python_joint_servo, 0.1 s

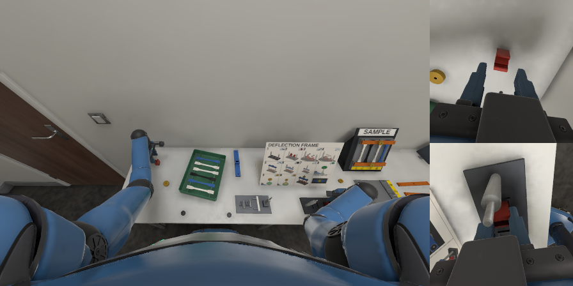R joints 63 21 68 0 -89 27, 302 -642 52, 0 0 -100, -100 0 0, 26. L joints 20 29 61 0 -90 71, 575 393 84, 0 0 -100, 100 2 0, 46. Torso joints 830. Base. Head 0 54. Camera 103 0 897, 59 0 -81, 0 -100 0
right.servo_j([1.092, 0.362, 1.190, 0.001, -1.548, 0.477])
right.gripper.move(0.026)
left.servo_j([0.346, 0.504, 1.067, 0.005, -1.570, 1.242])
left.gripper.move(0.046)
torso.move(0.830)
base.move(0.000, 0.000, 0.000)
head.move(0.001, 0.942)

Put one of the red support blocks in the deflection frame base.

right.servo_j([1.092, 0.363, 1.180, 0.001, -1.540, 0.477])
right.gripper.move(0.040)
left.servo_j([0.346, 0.505, 1.066, 0.005, -1.570, 1.242])
